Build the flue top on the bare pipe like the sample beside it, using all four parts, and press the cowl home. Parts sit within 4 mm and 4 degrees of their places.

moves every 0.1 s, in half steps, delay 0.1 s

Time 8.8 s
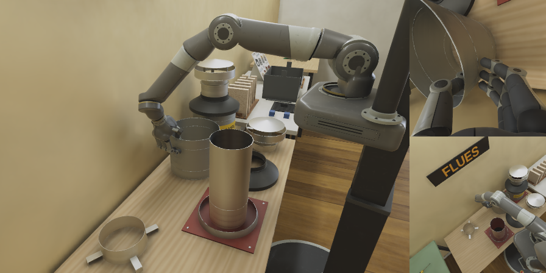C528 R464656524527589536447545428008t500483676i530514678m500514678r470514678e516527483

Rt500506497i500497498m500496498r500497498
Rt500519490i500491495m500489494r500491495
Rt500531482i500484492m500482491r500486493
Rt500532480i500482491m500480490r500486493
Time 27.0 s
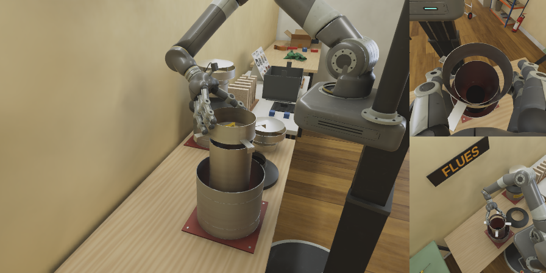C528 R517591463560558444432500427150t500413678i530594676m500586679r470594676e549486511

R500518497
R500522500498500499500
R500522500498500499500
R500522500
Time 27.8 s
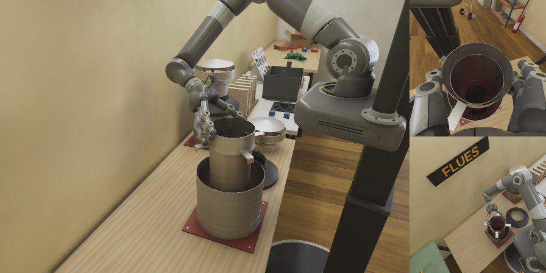C528 R517602463560556444432500427150t500413678i530594676m500586679r470594676e545493513

R500570500
R500574500
R500574500
R500568500
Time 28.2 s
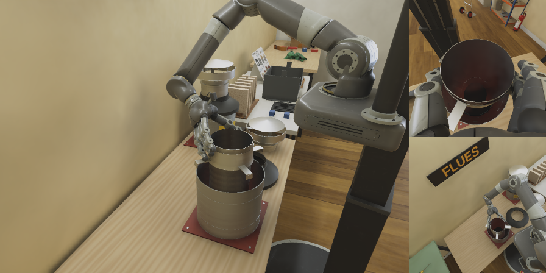C528 R517618463561556443432500427150t500413678i530594676m500586679r470594676e539503515

R500560500
R502544501
R502530501
R500522500
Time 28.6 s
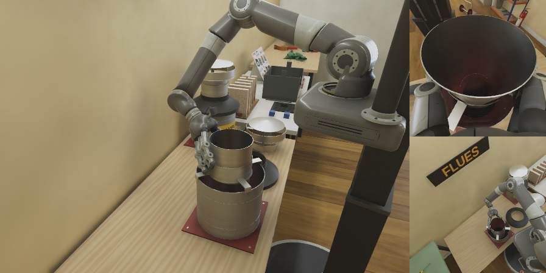C528 R517629463561556443432500427150t500413678i530594676m500586679r470594676e535513516

R500520500t500539507m500429501
R499512502
hold
hold
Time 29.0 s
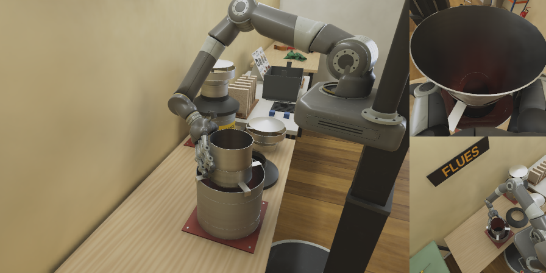C528 R517633462560556443432500427150t500413678i530594676m500585680r470594676e534516516

Rt500519505m500464506
R499502502t500501500m500500501
R499500502t500499500m500501500
R499498502
hold
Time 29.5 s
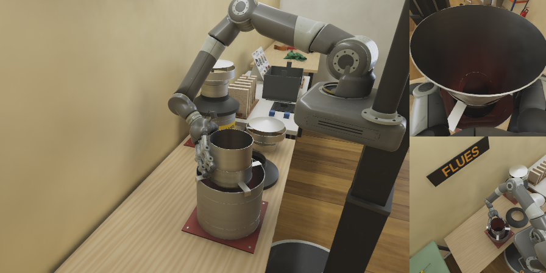C528 R517633463560556443432500427152t500411677i530594676m500588679r470594676e534516516

Ri500502499r500502499
hold
hold
R490488510
R479474522t500502501
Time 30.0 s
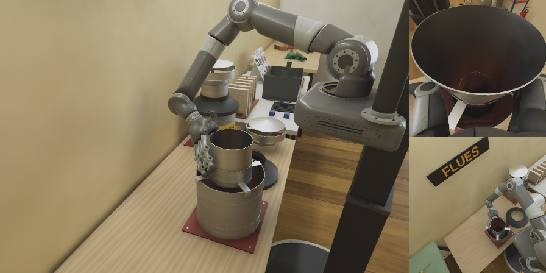C528 R517633463560556443432500427152t500410677i530596676m500588679r470596675e534516516

R472460534t500501501i500502499r500502499
R467454546t500498500i500514493m500502500r500515492
R479458566t500497499i500520488m500502499r500520489
R494466583500498500500i500519488m500503499r500517490
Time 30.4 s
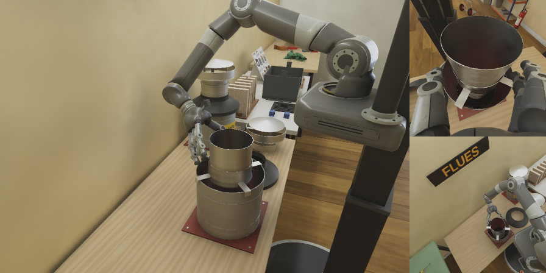C528 R510624472560557444432499427152t500410677i530603672m500588679r470603672e536513517

R505478595502494501500t500498499i500515489r500515489
R511492600504492501500i500510492r500510492
R516502596504490501500i500507494r500508494
R525510596502488501500
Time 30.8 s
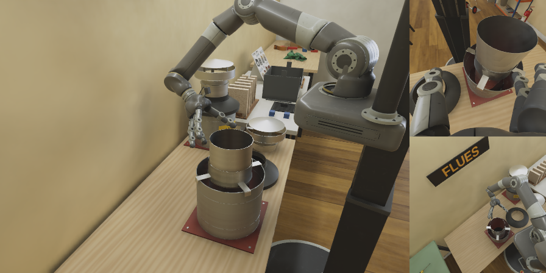C528 R511620490561558446434500425152t500408676i530620661m500590678r470620661e540511521

R537522590502488501500i500503498r500502498
R547532581502488501500
R555540571502488501500
R560546565503488500500
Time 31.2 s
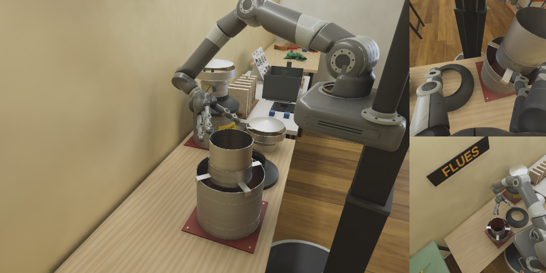C528 R521625512565560453441499419152t500407676i530626656m500590678r470624657e543514525

R562552559503488500500
R560556552502488501500
R556564551502488501500
R547572549502488501500
